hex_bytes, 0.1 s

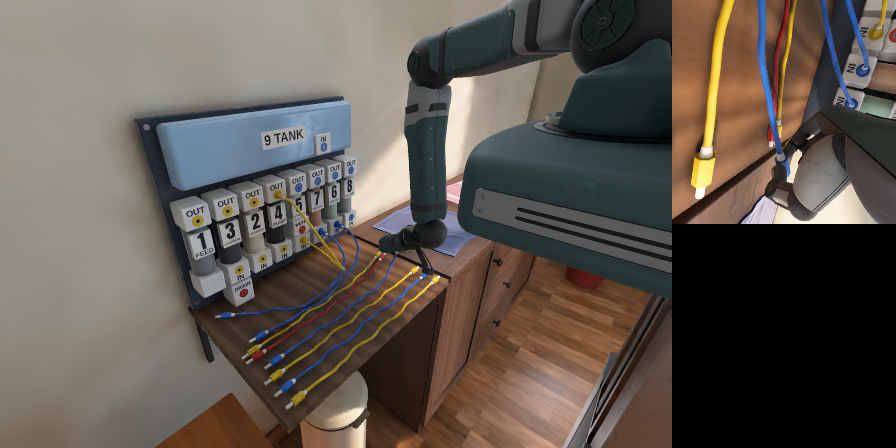R 176 503 817, 36 60 72, -93 14 34, 3, tips 19 34 107, 18 59 108, 6 45 63. Camera 550, -1 45 89, 100 2 0

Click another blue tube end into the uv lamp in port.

7838307C18047D16C0FFF800800800800800800800800800
